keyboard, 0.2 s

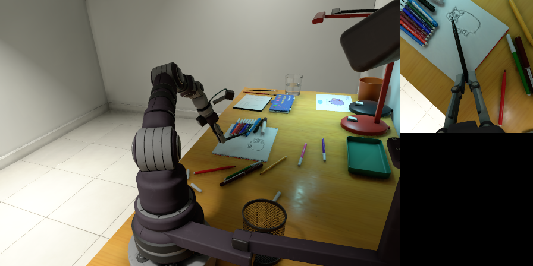R 38 403 778, 37 91 21, 50 0 -86, 7. Camera 471, -3 44 90, 100 7 0

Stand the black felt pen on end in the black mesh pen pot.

> d3 r12 s12 k1 q1 x1
